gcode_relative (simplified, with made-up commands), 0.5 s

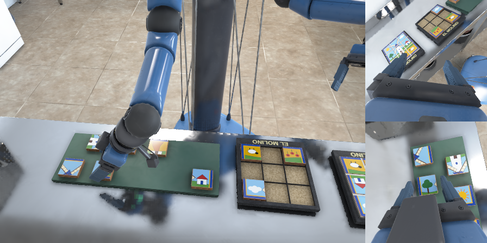R 436 -499 49, -22 -56 -80, -93 36 1, 72. L 452 212 154, 50 -57 -66, -87 -33 -37, 94. Base. Camera 890 -389 642, -67 17 -73, 26 97 -1

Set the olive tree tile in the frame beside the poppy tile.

T1 G91 G1 X-1.7 Y-3.9 Z-12.1 A-0.1 B-0.2 C-0.4 S66.1
